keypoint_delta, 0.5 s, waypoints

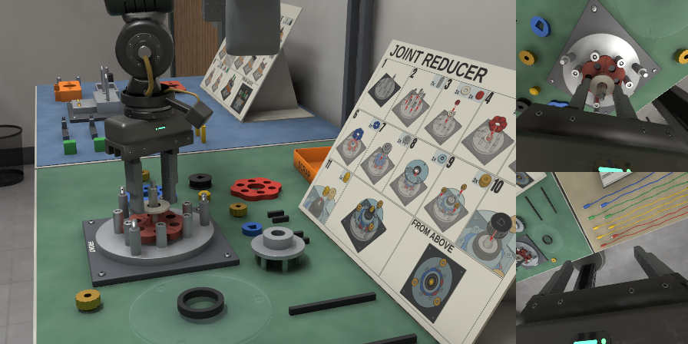R -11 28 308, 0 100 0, 16 0 -99, 110. L -142 328 795, 0 100 0, -71 0 -70, 42. Base. Camera 398, 0 34 94, 100 -1 0

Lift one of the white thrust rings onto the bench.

R500500500 L482444530507499508493499494 B500500500
